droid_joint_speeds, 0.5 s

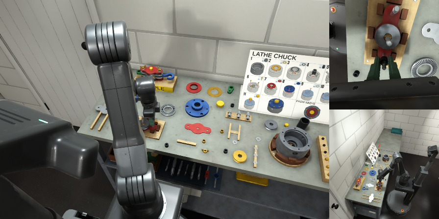R joints -23 34 109 0 37 99, 430 88 68, 0 0 -100, 97 25 0, 17. Torso joints 502. Base. Camera -203 -214 921, 63 23 -75, 28 -96 -7

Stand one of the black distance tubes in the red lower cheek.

[0.00, 0.14, 0.02, 0.00, -0.16, 0.00, 0.92, 0.000, 0.000, 0.000, 0.000]
